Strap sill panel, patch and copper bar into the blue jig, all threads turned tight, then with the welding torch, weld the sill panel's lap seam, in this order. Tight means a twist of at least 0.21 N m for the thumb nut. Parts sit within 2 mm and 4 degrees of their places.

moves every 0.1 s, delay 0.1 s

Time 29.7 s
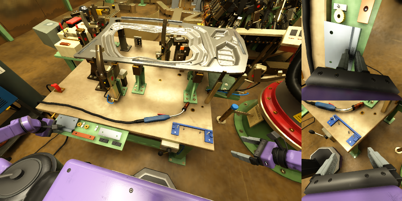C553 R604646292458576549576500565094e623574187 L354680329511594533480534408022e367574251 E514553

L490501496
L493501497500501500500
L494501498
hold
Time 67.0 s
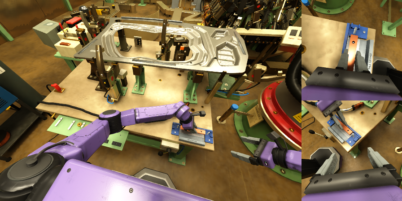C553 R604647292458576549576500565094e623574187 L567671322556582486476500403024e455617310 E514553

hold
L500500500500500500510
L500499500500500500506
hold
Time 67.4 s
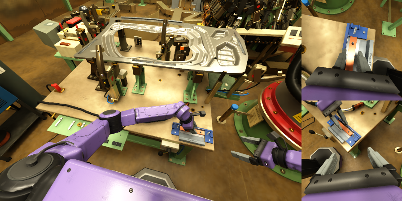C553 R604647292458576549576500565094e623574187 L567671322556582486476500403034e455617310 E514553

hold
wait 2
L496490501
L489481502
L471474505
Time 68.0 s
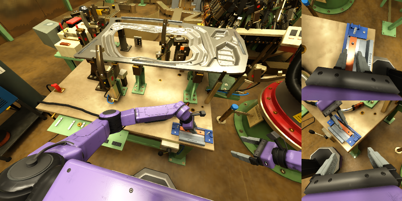C553 R604647292458576549576500565094e623574187 L567670322556582486476500403030e454617311 E514553

L454475506
L441481503e440498505
L436489499499500499500
L432495494
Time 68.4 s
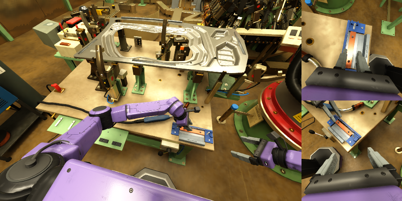C553 R604647292458576549576500565094e623574187 L553662324556582486476500403030e438615314 E514553

L430499491499501499500
L427501490
L426501489499501499500
L426502489e430487473
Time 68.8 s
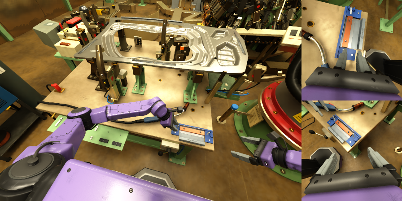C553 R604647292458576549576500565094e623574187 L531662322557581486476500403030e415614310 E514553

L426501488499500499500e432483468
L426502488499500499500
L426502488
L426502489500501499500
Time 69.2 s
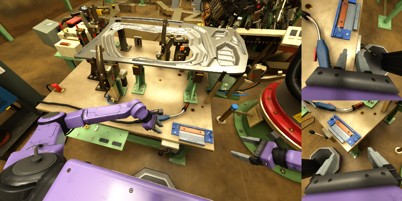C553 R604647292458576549576500565094e623574187 L511662319558580486476500403030e399610302 E514553

L426502489499501499500
L427502489
L428502490499500499500
L428503490
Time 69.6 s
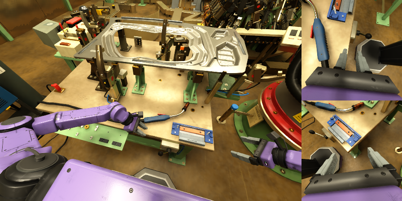C553 R604647292458576549576500565094e623574187 L485663315559579485475500403030e379593287 E514553

L426504489
L425505489
L425506489
L425507490e492453471
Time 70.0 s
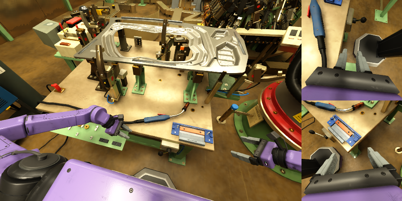C553 R604647292458576549576500565094e623574187 L462664312560579485476500403030e371577275 E514553

L428507490
L442505492
L458503494
L475502497
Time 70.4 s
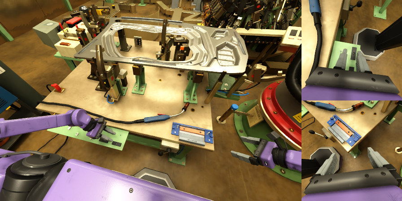C553 R604647292458576549576500565094e623574187 L441666309560579485476500403030e370565268 E514553

L486502498
L492501499
hold
hold
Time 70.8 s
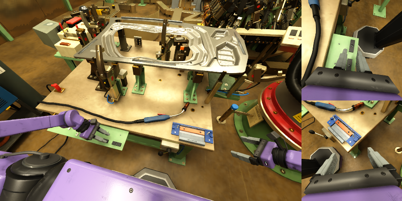C553 R604647292458576549576500565094e623574187 L436666308560579485476500403030e370564267 E514553

hold
hold
L509510498
L517520496
L523527494
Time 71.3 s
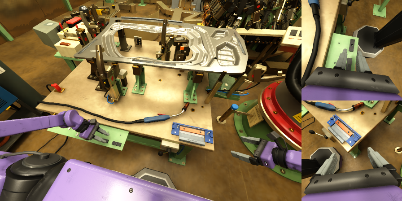C553 R604647292458576549576500565094e623574187 L437668308560579485476500403030e369566268 E514553

L524528494
L522526495
L519523495
L514518496
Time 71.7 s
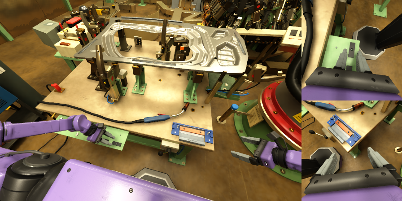C553 R604647292458576549576500565094e623574187 L444675307560579484475499403030e370573272 E514553

L510512497
hold
hold
L501501500
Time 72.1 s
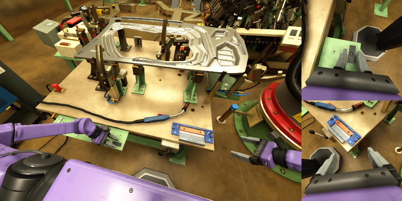C553 R604647292458576549576500565094e623574187 L447680305560579485476500403030e371577274 E514553

hold
hold
L500500500500500500470
hold
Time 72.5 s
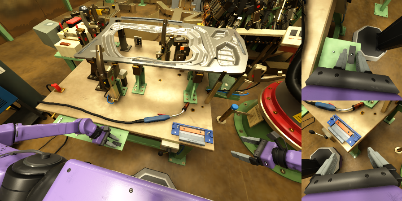C553 R604647292458576549576500565094e623574187 L448680306560579485476500403026e371578274 E514553

hold
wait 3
L500490500
L501480501
L506472508
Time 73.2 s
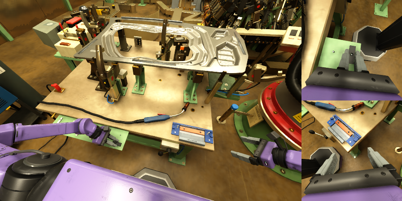C553 R604647292458576549576500565094e623574187 L448679305560579485476500403020e370576273 E514553

L513469515
L522470526
L529472533
L533474537
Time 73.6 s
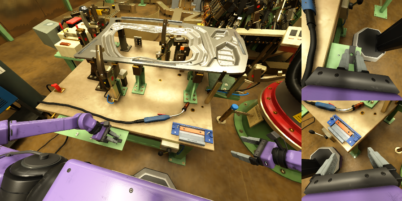C553 R604647292458576549576500565094e623574187 L452670311560579485476500403020e371576274 E514553

L535476539
L540480543
L546483544e520540533
L556488538
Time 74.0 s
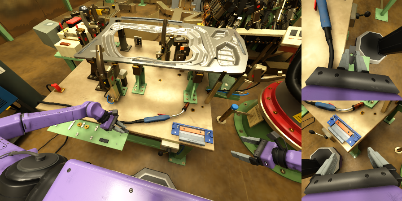C553 R604647292458576549576500565094e623574187 L463663323559579484475499403020e375585283 E514553

L562492526
L562495514
L558497505
L557498498
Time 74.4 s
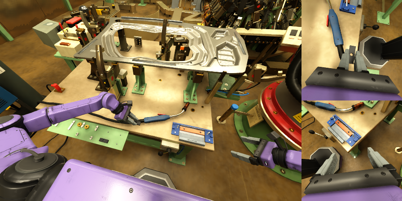C553 R604647292458576549576500565094e623574187 L482660331559579484475499403020e384598294 E514553

L557499495e532525524
L560499493e536526524
L563499492
L565499491
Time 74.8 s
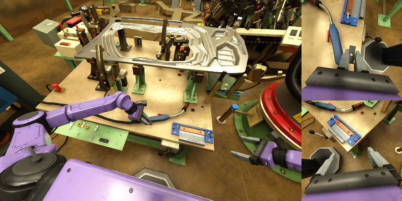C553 R604647292458576549576500565094e623574187 L498660330559579484475499403020e392603300 E514553

L565499491
L566499491
L565499491e553517519
L566499491
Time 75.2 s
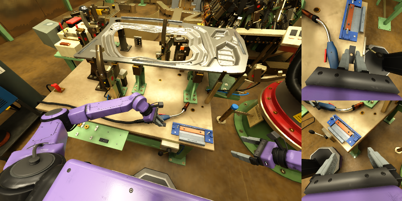C553 R604646292458576549576500565094e623574187 L521660327559579484475499403020e411611309 E514553

L565499490
L565499490
L565499490
L566499491
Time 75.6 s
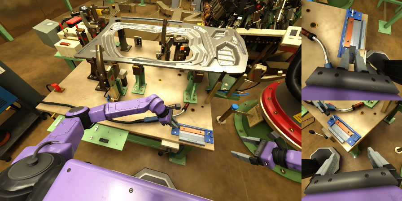C553 R604647292458576549576500565094e623574187 L541660324559579484475499403020e429614314 E514553

L566500491e562504500
L565500491
L565500490
L565499491
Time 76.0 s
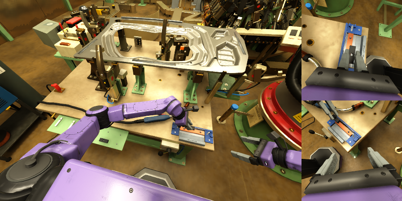C553 R604647292458576549576500565094e623574187 L562660321559579484475499403020e450615313 E514553

L564500491
L556505492
L545510492
L528510495
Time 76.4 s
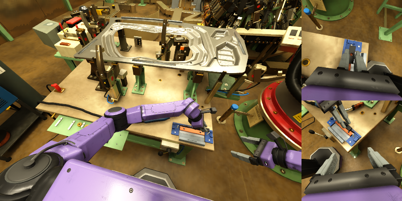C553 R604647292458576549576500565094e623574187 L581661318559579484475499403020e468612309 E514553

L514508497
hold
hold
hold
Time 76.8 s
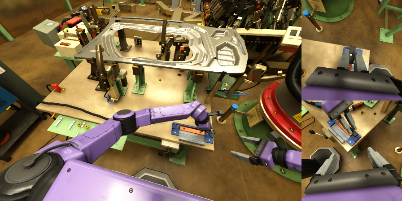C553 R604647292458576549576500565094e623574187 L587663317560579485476500403020e472612307 E514553

hold
hold
L500501500
hold
L500503500
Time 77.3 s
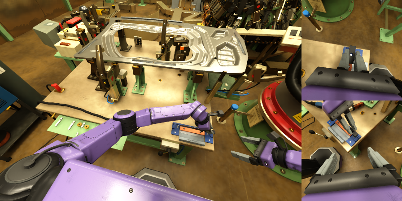C553 R604647292458576549576500565094e623574187 L587663317560579485476500403020e473612307 E514553

L500504500
L500506500
L500507500
L499507500
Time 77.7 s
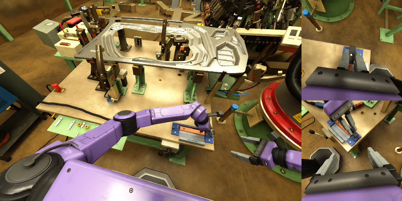C553 R604647292458576549576500565094e623574187 L587665317560579485475500403020e473613306 E514553

L499507500
L499507500
L500507500
L500507500
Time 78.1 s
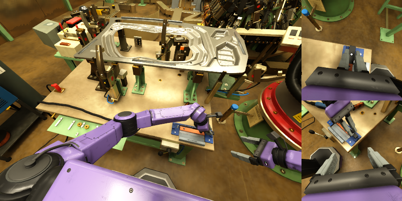C553 R604647292458576549576500565094e623574187 L587668317560579485476500403020e473613305 E514553

L500507500
L500507500
L499507500
L499507500
